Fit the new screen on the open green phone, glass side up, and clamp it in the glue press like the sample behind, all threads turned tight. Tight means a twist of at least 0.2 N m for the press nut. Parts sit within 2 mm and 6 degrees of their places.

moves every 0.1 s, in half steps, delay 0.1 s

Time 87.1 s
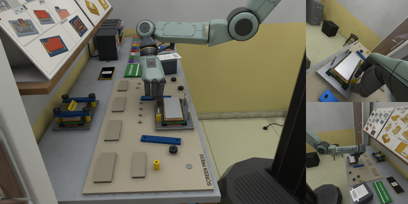C530 R502616446500600495511495401015t519531649i520578650m508552581r486549573e578552463

Rt500502500m500498505r500499504
Rm500499504r500499503
Rr500500502
Rm500501502
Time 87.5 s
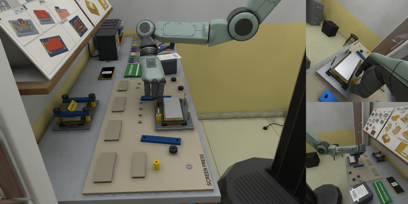C530 R502616446500600495511495401014t520532649i520580650m508551587r487548580e578552463

hold
Rm500501502
hold
Rm500501501
R500498500
R501484498
R501464498
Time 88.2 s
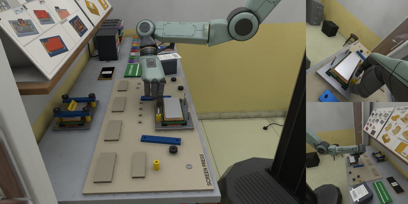C530 R502614446500600495511495401015t519532649i520580650m508552589r487548580e578552463

R501442490
R501428477
R498432453
R497446428498502499500
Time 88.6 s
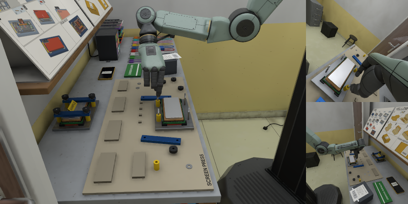C530 R502602443500600496511496401015t519532649i520580650m508552589r487548580e578553462

R497474409498504499500
R497498401501504498500
R498512399500504500500
R497518401497504501500
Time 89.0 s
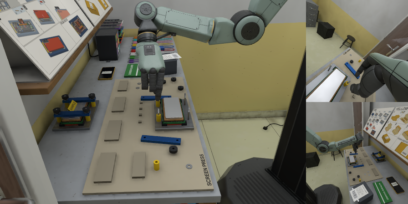C530 R502598419500600496508496400015t519533649i520580650m508552589r487548580e579553453

R499522403498504499500
R497522403498506499500
R496522400
R496520400497504501500
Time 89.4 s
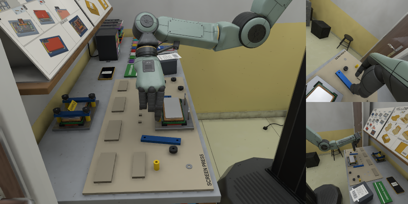C530 R501603397501600496505496400015t519533649i520580650m508552589r487548580e578553444

R497522403499504502500
R498522405499504502500
R498522413497504501500
R497522428497504501500
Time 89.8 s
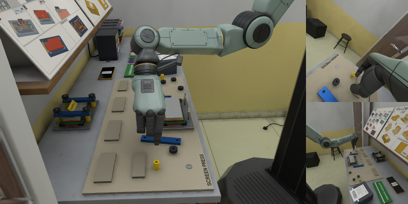C530 R501607378501600496503496400015t519533649i520580650m508552589r487548580e577551437

R497520449
R497518468
R498512485
hold
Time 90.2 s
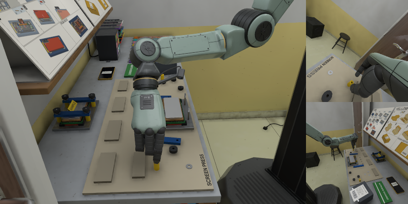C530 R500611368501600495501495400014t519533649i520580650m508552589r487548580e574548432

hold
R499510502
R500522500499500502500
R500528500
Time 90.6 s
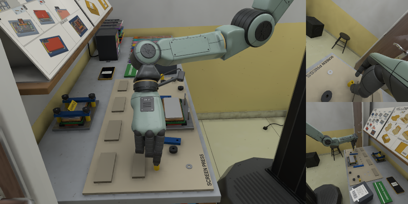C530 R500613368500600495501495400014t519533649i520580650m508552589r487548580e574548431

R500526500
R499520502
R499514502
R500508500
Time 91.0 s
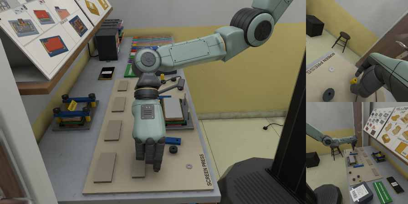C530 R500619368500600495501495400014t519533649i520580650m508552589r487548580e574547431

hold
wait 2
Rt500504500i500496500
Rt500506500i501495500
Ri501495500
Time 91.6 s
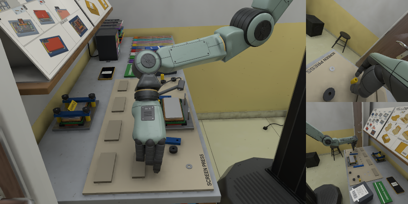C530 R500619368500600495501495400014t520533649i520580650m508552589r487548580e574547431

Rt500505500i501495500
Rt500505500i500495500
Rt500505500i500495500
Rt500501500i500499500
